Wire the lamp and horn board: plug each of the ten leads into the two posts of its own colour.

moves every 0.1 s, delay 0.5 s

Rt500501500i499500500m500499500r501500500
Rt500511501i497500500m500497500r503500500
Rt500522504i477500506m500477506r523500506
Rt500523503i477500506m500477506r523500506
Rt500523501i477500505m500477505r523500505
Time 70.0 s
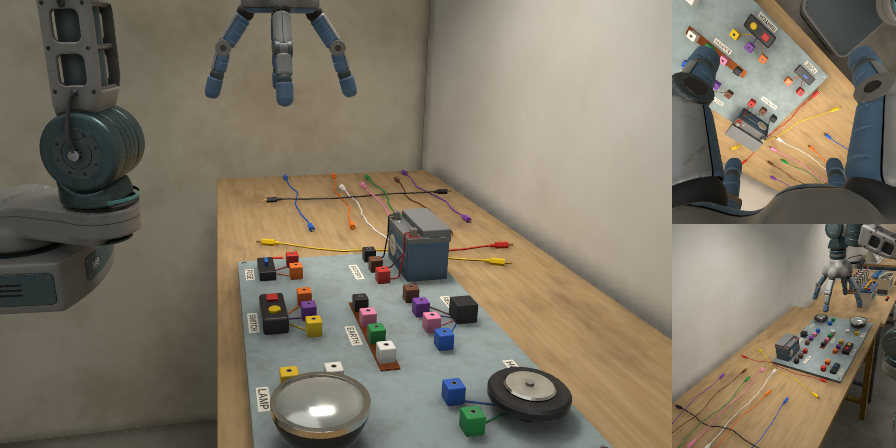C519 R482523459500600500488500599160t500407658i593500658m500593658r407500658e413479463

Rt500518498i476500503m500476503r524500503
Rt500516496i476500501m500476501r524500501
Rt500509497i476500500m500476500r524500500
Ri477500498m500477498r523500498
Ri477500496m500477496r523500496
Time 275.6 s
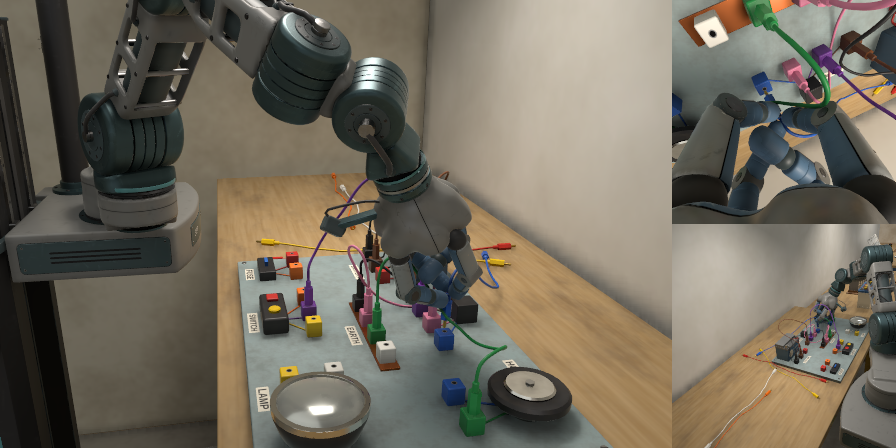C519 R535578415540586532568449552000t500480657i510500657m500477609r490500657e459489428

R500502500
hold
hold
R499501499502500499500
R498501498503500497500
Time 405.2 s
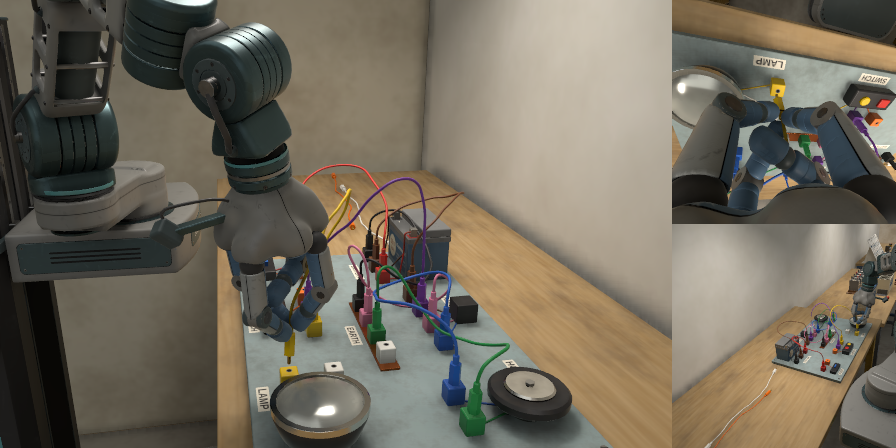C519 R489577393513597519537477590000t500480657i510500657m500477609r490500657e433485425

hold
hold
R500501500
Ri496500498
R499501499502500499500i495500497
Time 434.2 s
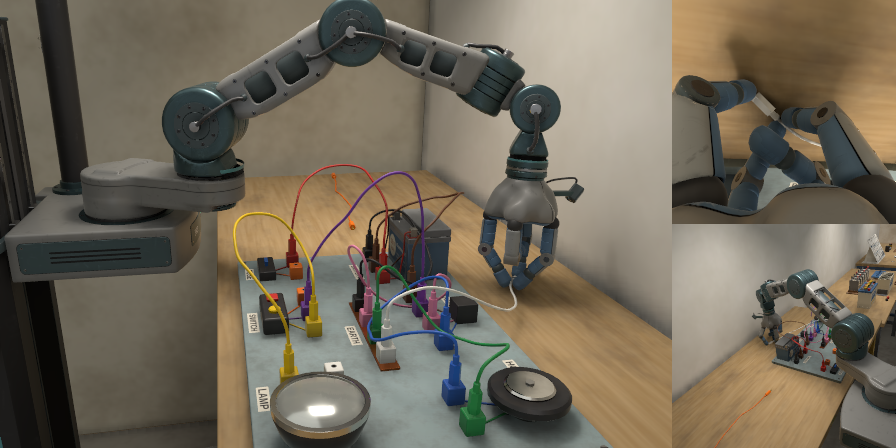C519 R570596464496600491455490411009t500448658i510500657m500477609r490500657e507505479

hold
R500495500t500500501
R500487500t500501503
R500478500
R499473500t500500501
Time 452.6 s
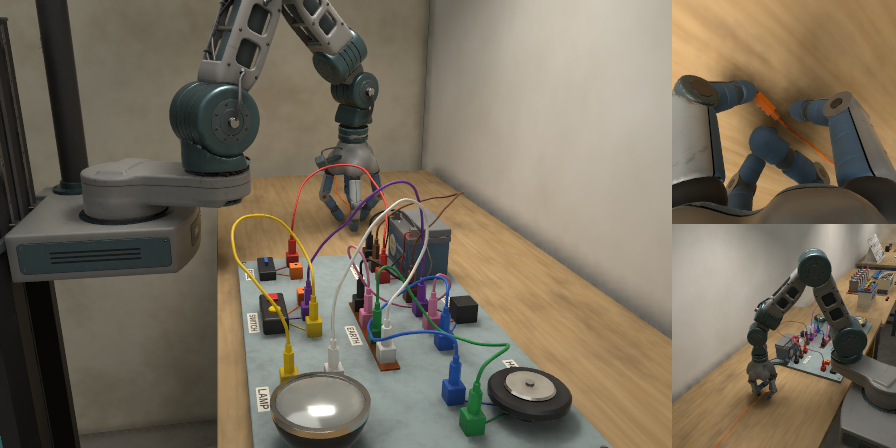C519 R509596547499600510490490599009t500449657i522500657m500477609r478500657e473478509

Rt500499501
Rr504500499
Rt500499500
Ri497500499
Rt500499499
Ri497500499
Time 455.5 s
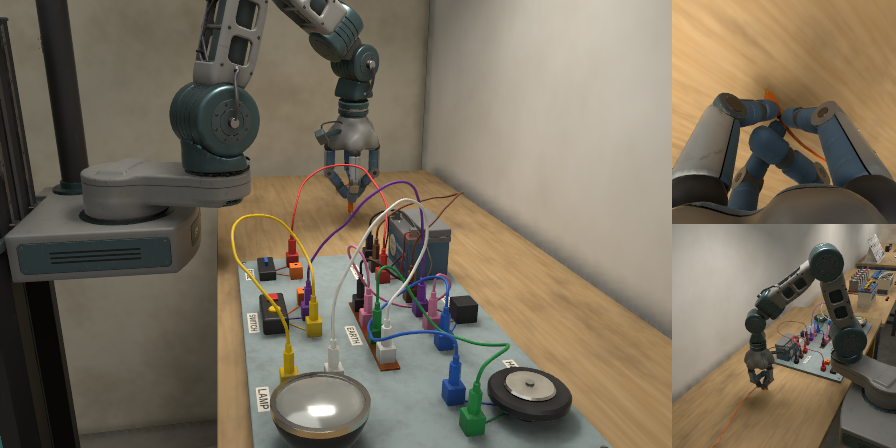C519 R509584547499599510490490599000t500480658i510500657m500477609r490500657e467475503

Rt500495502
hold
hold
hold
hold
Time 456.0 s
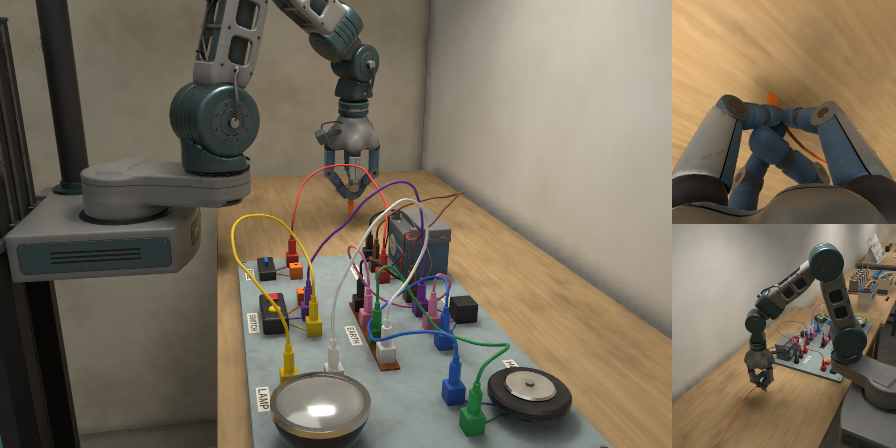C519 R509584547499599510490490599000t500483656i510500657m500477609r490500657e467475503

R499494498499501500500
R499487495499503500500
R498477491498506500500e488497485
R498467486497509501500
R497457481496511501500
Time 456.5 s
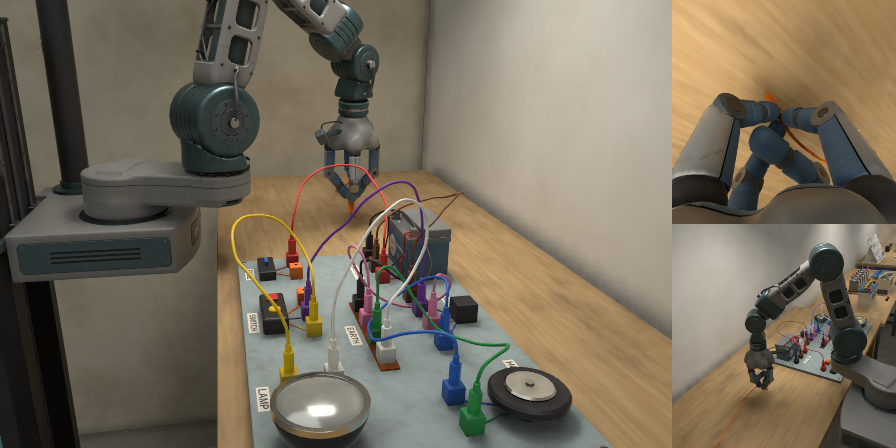C519 R509584547499599510490490599000t500480657i510500657m500477609r490500657e467475503

R496451478496513500500
R494450471497515500500
R493454462498517499500
R491466453499517498500
R489477446501517497500
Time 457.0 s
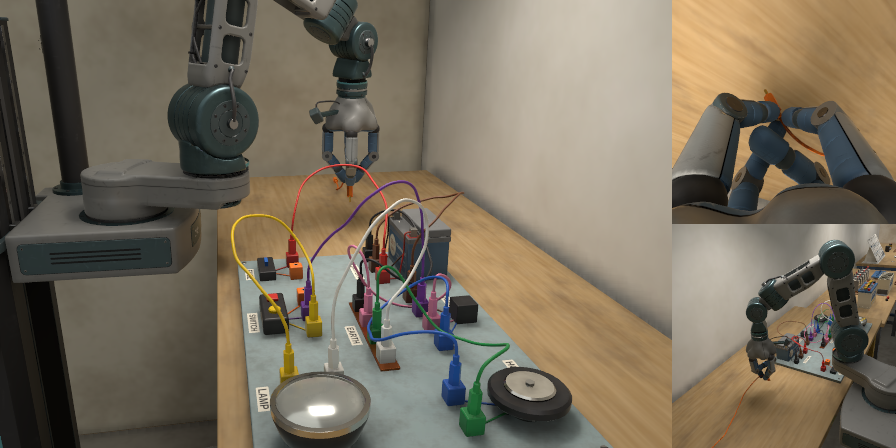C519 R508570541499600506503494600000t500480657i510500657m500477609r490500657e459473495

R488489441503516496500
R488497439505515495500
R489501440505515495500
R489502440506515496500
R488502440506514496500
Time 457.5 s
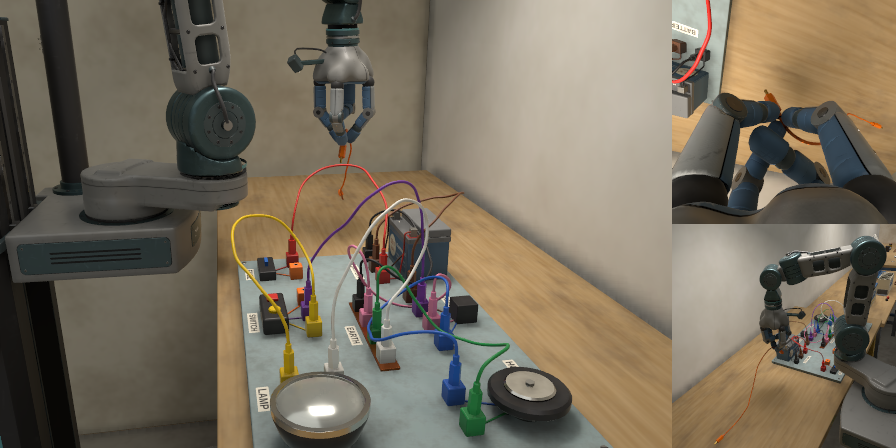C519 R504549520505600504532495595000t500480657i510500657m500477609r490500657e441474479

R488502439507514496500
R488504440508514495500
R488507440509513494500
R488512441512512491500
R488517443514511488500
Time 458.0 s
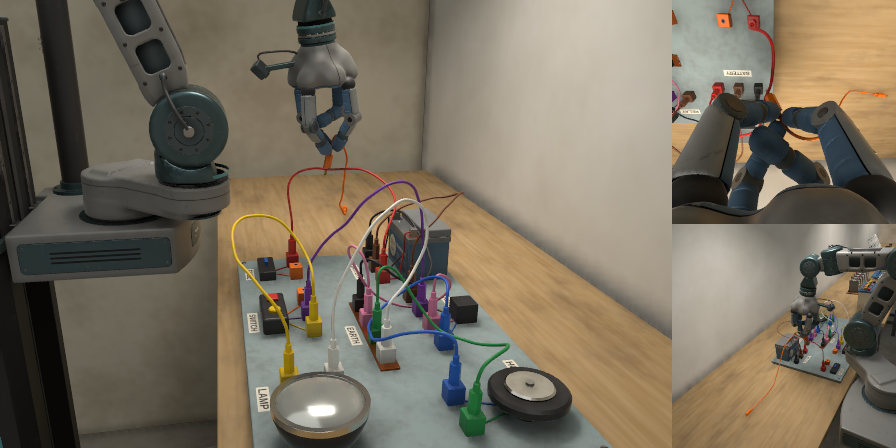C519 R498549488516598512555481581000t500480657i510500657m500477609r490500657e417478469

R489521450514508487500
R491523460513506488500e511490467
R495526474509504491500e509494463
R497529485505502495500e507498467
R499531495502501498500e507501473
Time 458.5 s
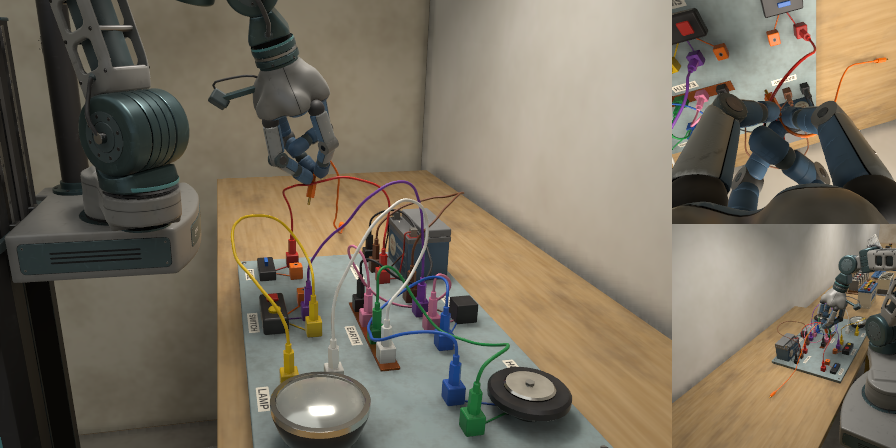C519 R492554457534590526567458561000t500480657i510500657m500477609r490500657e411475469

R500530499e507502477
R499525500e505502482
R499517500e504502488
R500509500e502502495
R500503500e500501499
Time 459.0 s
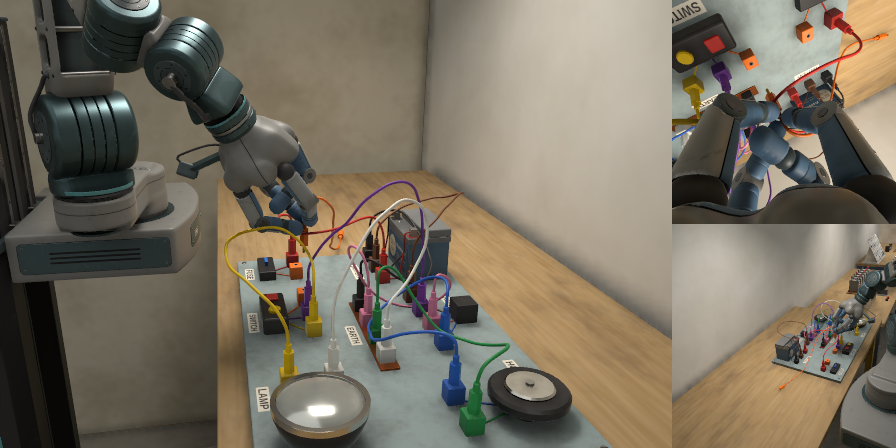C519 R490568445548580537563440549000t500480657i510500657m500477609r490500657e416473452

Re499500501
hold
hold
R500503500
R500506499
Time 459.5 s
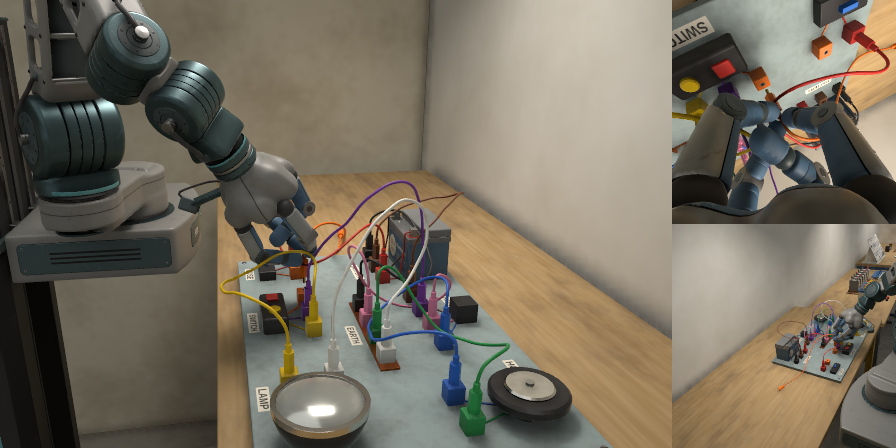C519 R490576444548580536564440549000t500480657i510500657m500477609r490500657e418474446

R500507499
R500506500e500502494
R500505500e499502494
R500504499e500502495
R500503500
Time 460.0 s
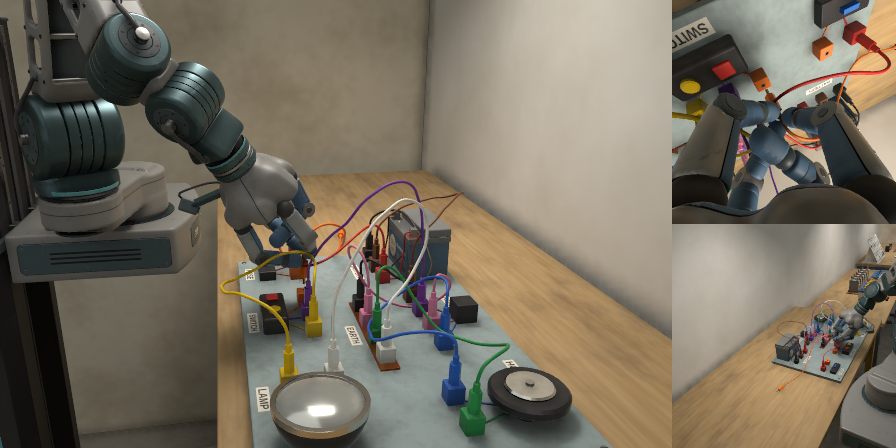C519 R489577444548580536564440549000t500480657i510500657m500477609r490500657e418474446

R500502500
hold
Rt500499501
R500502500
R499503501499500500500
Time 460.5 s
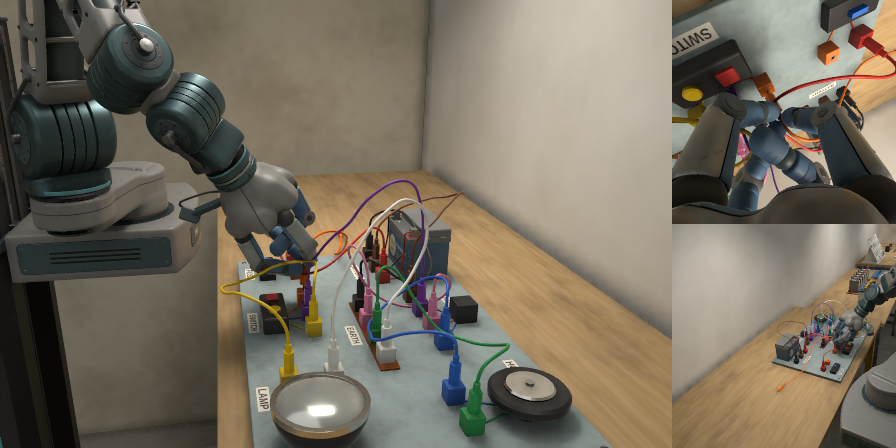C519 R490579444548580536563440549000t500480657i510500657m500477609r490500657e419475443

R499504501498501499500t500501500
R500507501t500501499
R499511501t500502498
R500513500i497500499r503500499e504505492
R499514500i495500498r505500498e504506491
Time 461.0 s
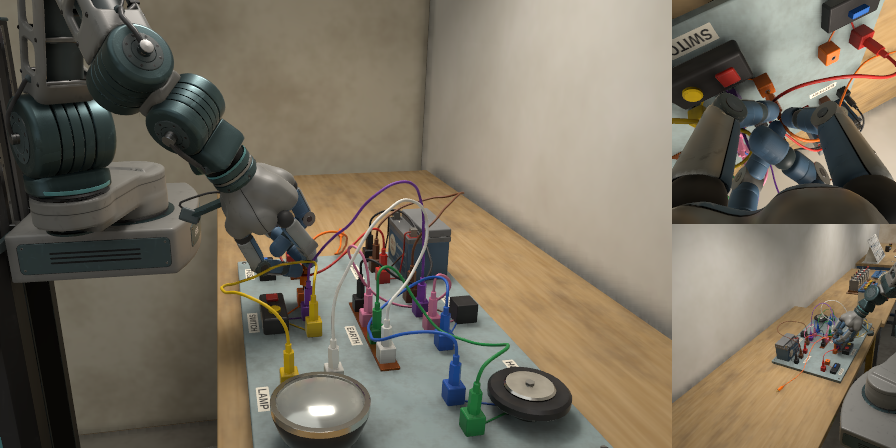C519 R489580444548580536563440549000t500479658i510500657m500477609r490500657e419475443

R500513501t500499501i491500496r509500496e506506492
R500514500t500497502i489500495r512500494e505505493
Rt500496503i487500494r515500493e506504495
Rt500496503i485500493r516500492
hold
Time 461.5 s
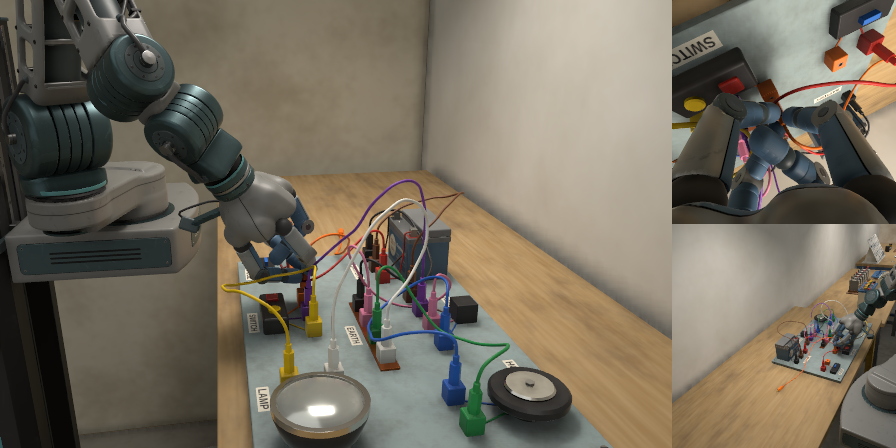C519 R489583444550580534563440549000t500482656i510500657m500477609r489500658e419476441

hold
hold
hold
hold
hold
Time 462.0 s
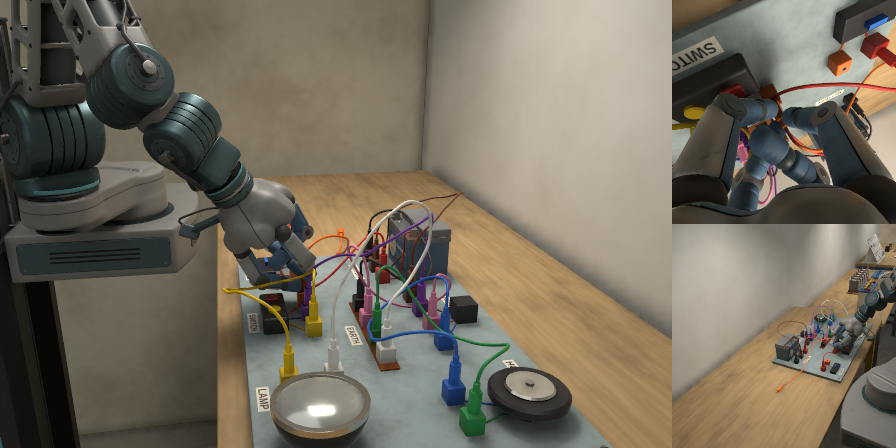C519 R489584444550580534562439549000t500477660i510500657m500477609r490500657e420477440

Rt500503497i506500500r494500500
Ri509500500r491500500
Rt500503498i509500500r491500500
R501505501500500501500i509500499r491500499
R500503501t500498502i507500500r490500501
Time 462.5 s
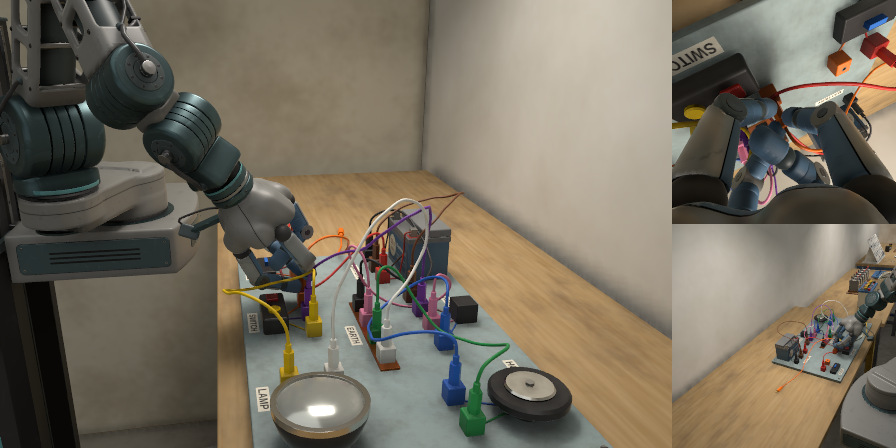C519 R489584444550580534562439549000t500477660i510500658m500477609r490500657e420477440

Rt500497502i503500500r494500501
Rt500495503i499500501r497500502
Rt500493504r497500504
Rt500491504r498500503
Rt500490504r499500501
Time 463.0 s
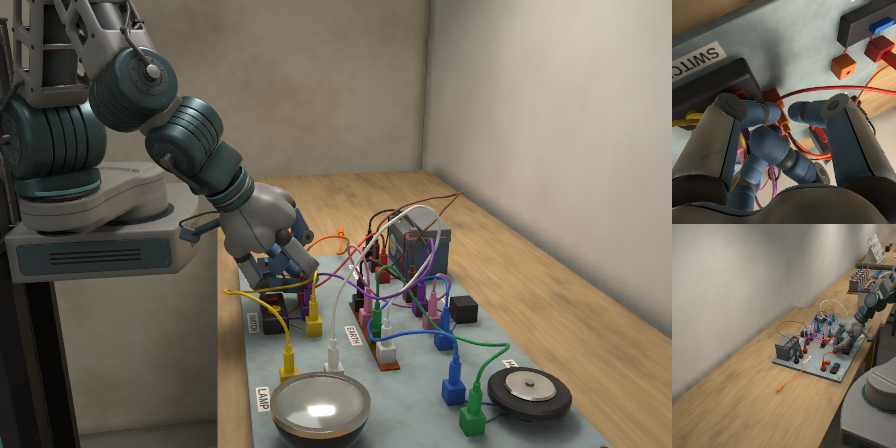C519 R489586444549580533563441550000t500482657i522500657m500477609r481500656e421477440

Rt500489503
Rt500488502
Rt500487502r499500500
hold
hold
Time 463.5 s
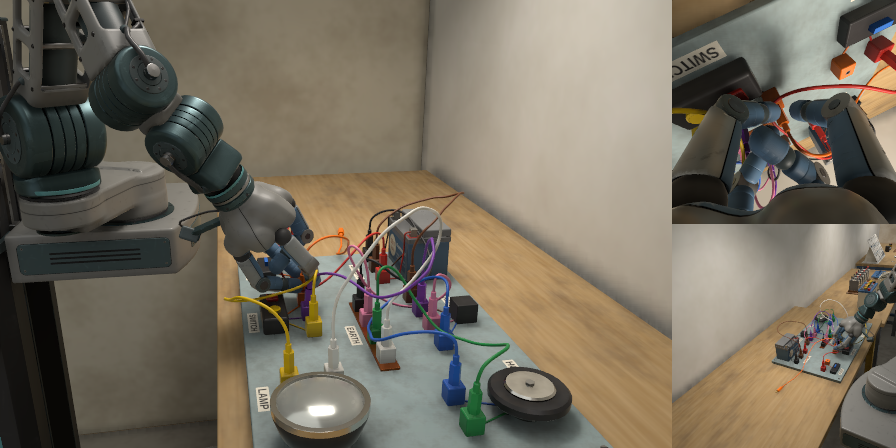C519 R489586444549580533563441550000t500481658i521500658m500477609r480500658e420477440

R496499497t500490505
R492493495e487499502
R487483490t500498503e477497506
R484471489500501501500t500506498r497500500
R485460493500506507500t500508497i501500500
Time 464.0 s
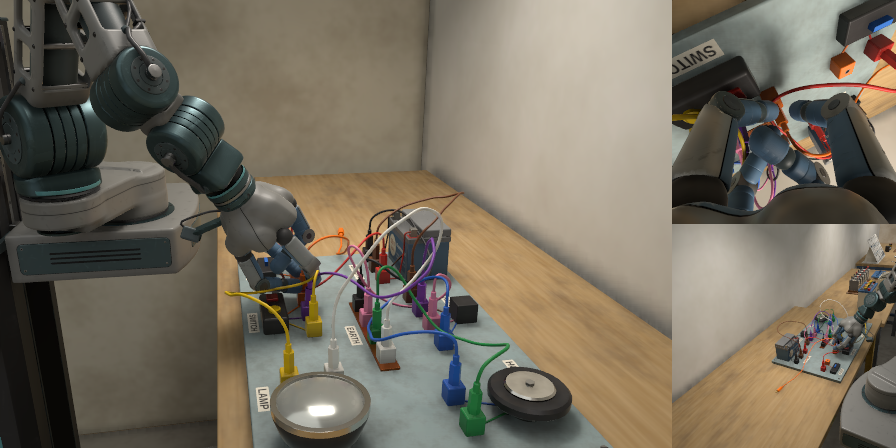C519 R489586445549580534563440550000t500479656i521500658m500477609r481500657e421477440

R490453500501511513500t500505497
R498453511501518518500t500503499
R505457520500523521500
R510463529500527521500i500500499
R512469537500530520500
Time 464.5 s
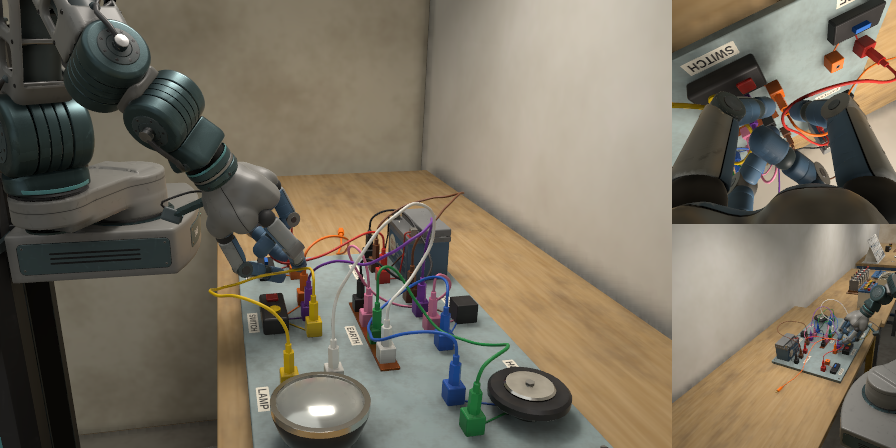C519 R483574440547582532568443547000t500477659i521500658m500477609r479500657e408474447

R514478546501533517500
R516486553501535515500
R516493557501534512500
R517498559501533509500
R517501559500534507500
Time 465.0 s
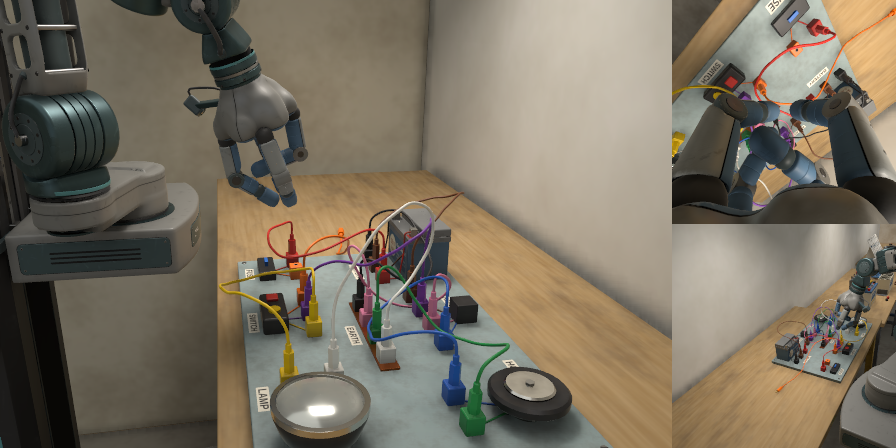C519 R484553451526595517595472510000t500480658i522500657m500477609r478500657e401473458

R516502558499534507500
R516508557499534506500
R516515556499535505500
R514526551498535504500
R512536545497533503500
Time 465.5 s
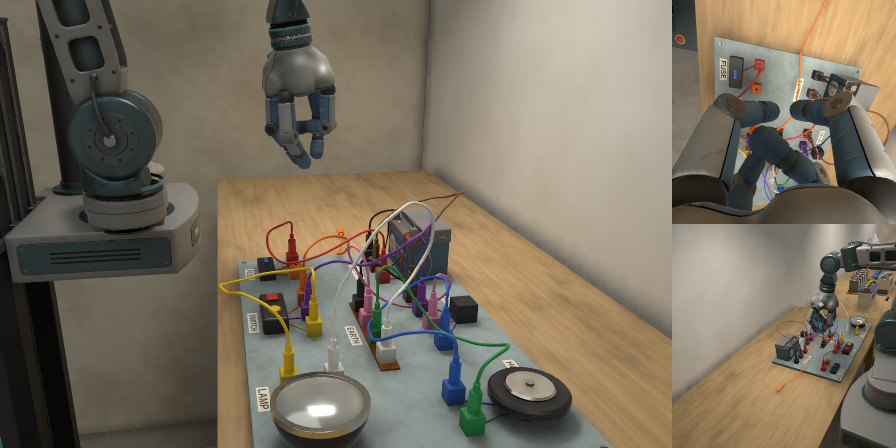C519 R493549481513599506586492450000t500480658i522500657m500477609r478500657e417474455

R510544537497530502500
R509547530497527501500
R507543523497523500500e531512531
R505536518498518499500e523512525
R503526511499513499500
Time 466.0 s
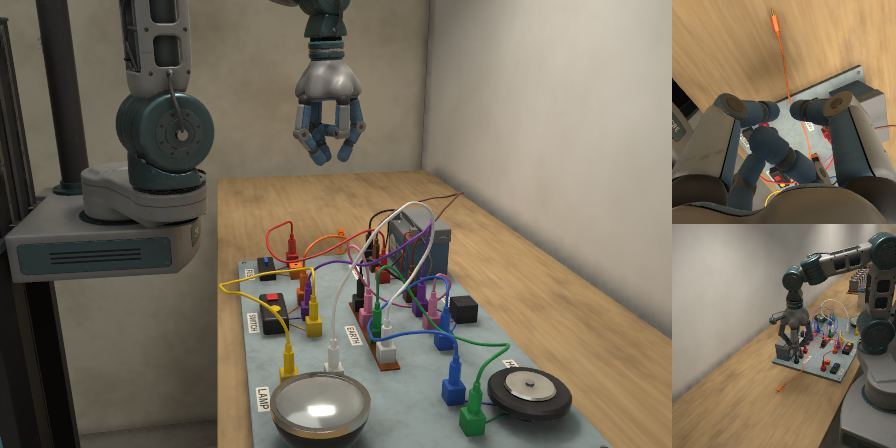C519 R500560509504600496541495409000t500480658i522500657m500477609r478500657e443473470

R503517507500508499500
R502508503500504499500
hold
R500500500
hold
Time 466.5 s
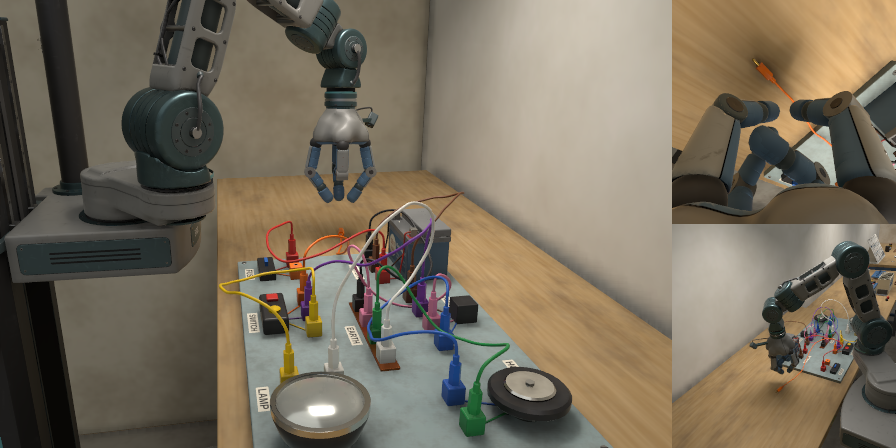C519 R503580521500599489504489401000t500480658i522500657m500477609r478500657e459477486

Rt500487500
Rt500481500
Rt500480500
Rt500479499
hold
Rt500491500
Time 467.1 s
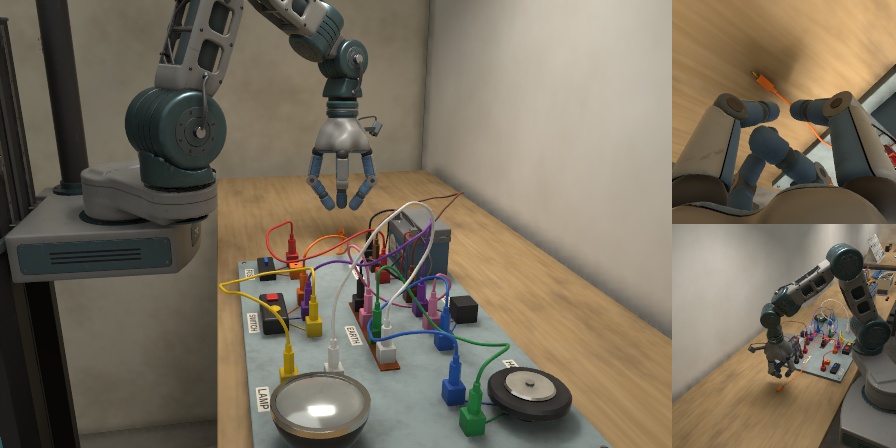C519 R504583522500599489500489401000t500480658i522500657m500477609r478500657e460478488

hold
hold
hold
hold
R500506500
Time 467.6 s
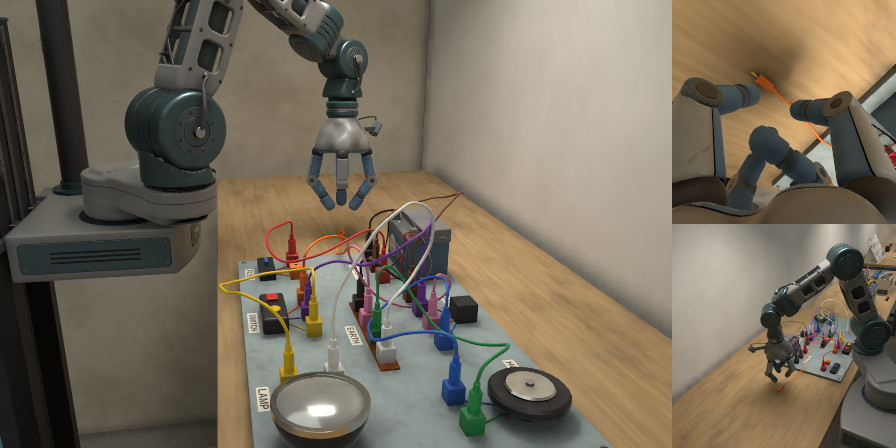C519 R504583522500599489501489401008t500450657i522500657m500477609r478500657e460478488

R500513500500499500500
R500520501500498500500
R500524501500498500500
R500521501
R500516500
R500512500
R500510500
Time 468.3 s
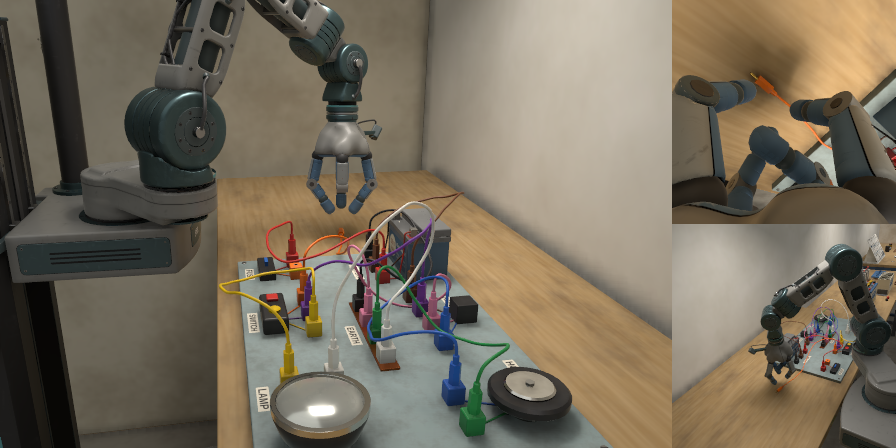C519 R504586522500599489501489401010t500448658i522500657m500477609r478500657e462479490

R500507500
hold
hold
hold
hold
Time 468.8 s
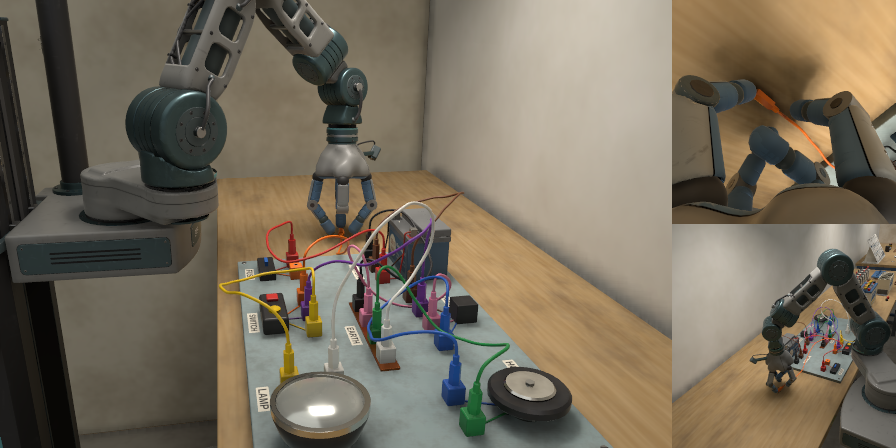C519 R504596522500599489503489401010t500448658i522500657m500477609r478500657e466482493

Rt500499500
Ri491500500r509500500
Rt500498500
Rt500498501i491500500r509500500
Ri491500498r509500498
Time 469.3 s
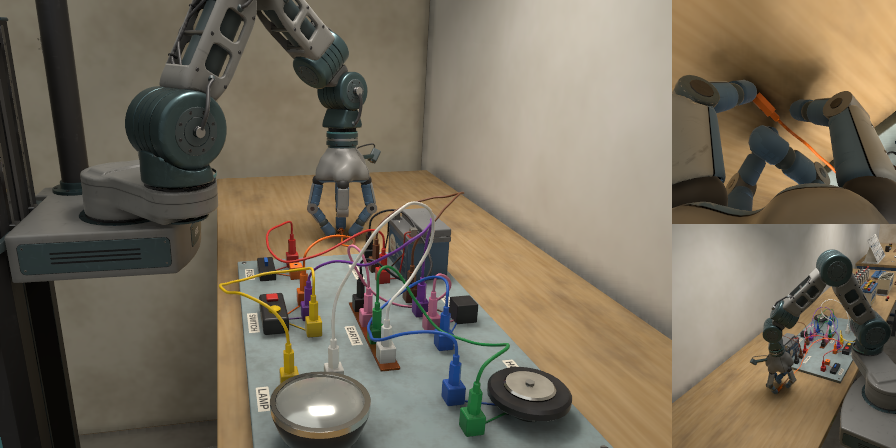C519 R504596522501600490503490401009t500449657i522500657m500477609r478500657e466482493

Ri493500499r507500499
Rt500499501
hold
hold
Rt500500501
hold
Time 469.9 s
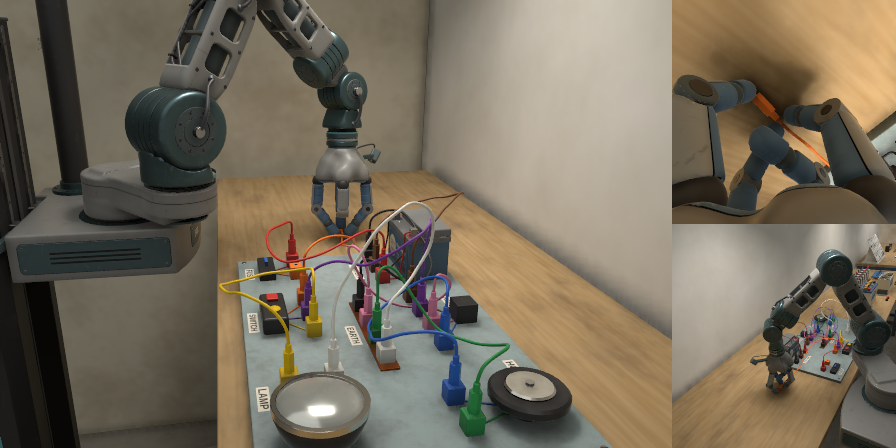C519 R504596522501600490503490401010t500448657i512500657m500477609r488500657e466482493

Rt500499500
Rt500499499
hold
R500501499t500499498
R500495499t500499499
R500488500t500499500
R500479500t500500501
R500474500t500501501
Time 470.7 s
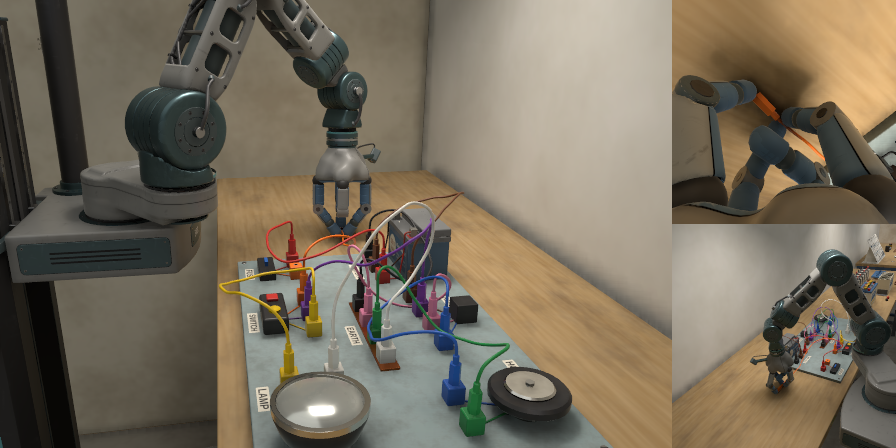C519 R504596522500600490503490400009t500448657i510500658m500477609r490500658e466482493

R500476500t500501501
R500483500
R500491500
hold
hold
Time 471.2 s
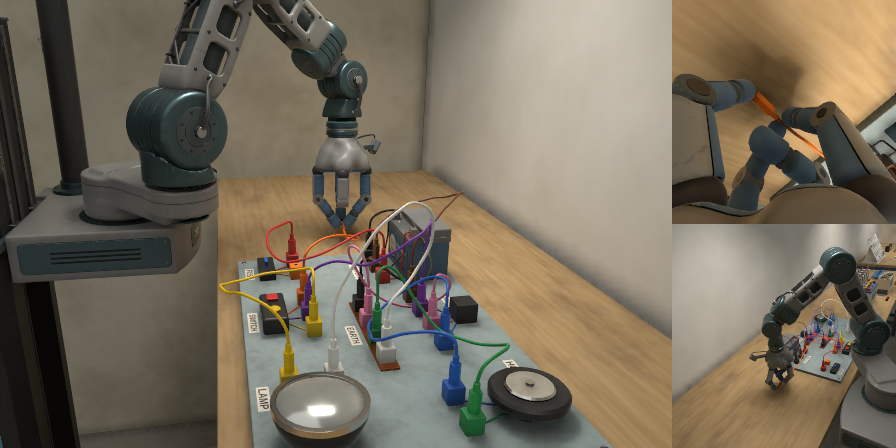C519 R504589522501599490503490401010t500448657i510500658m500477609r490500658e462479490

hold
hold
hold
Rt500522500
Rt500519502
Rt500519502
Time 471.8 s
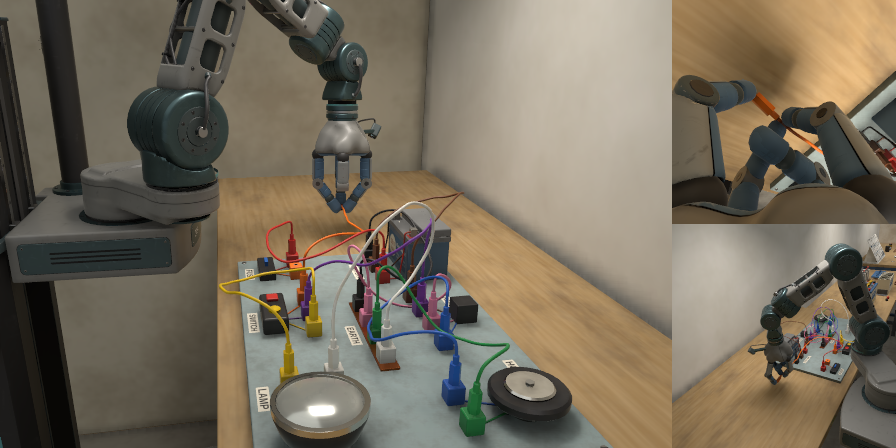C519 R504584522500599489503489401009t500448658i510500658m500477609r490500658e461478489

Rt500520499
Rt500523497
Rt500527492r504500497
Rt500524490i496500498r506500496
Rt500515491i494500496r507500494
Rt500505494i492500494r509500494
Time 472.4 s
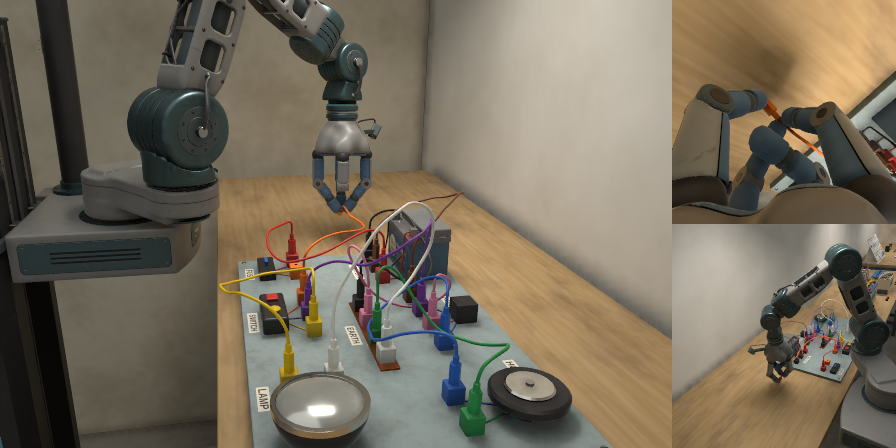C519 R504584522500599489503489401000t500464661i510500658m500477609r490500658e461478489

Rt500497496i490500493r511500493
Rt500489499i488500492r512500493
hold
Rt500494505i495500499r503500500
R500499500i493500499r504500501
